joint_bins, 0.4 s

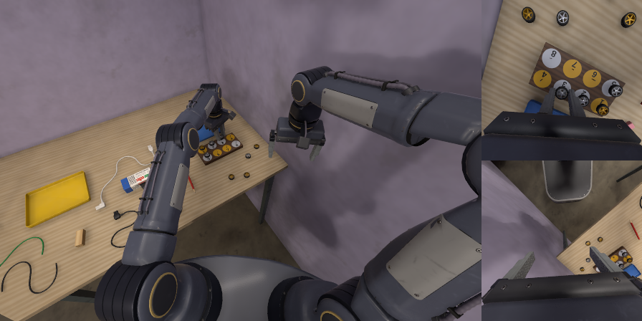R joints -26 23 -3 95 -18 71 31, 434 -100 274, 0 0 -100, 0 100 0, 110. L joints -1 81 -6 21 -9 81 62, 693 171 55, -4 -10 -99, -87 50 -2, 25. Torso joints 534. Camera 48 8 740, 60 6 -80, 11 -99 0

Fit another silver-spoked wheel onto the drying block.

128 128 128 128 128 128 128 255 128 128 128 131 128 125 128 50 128
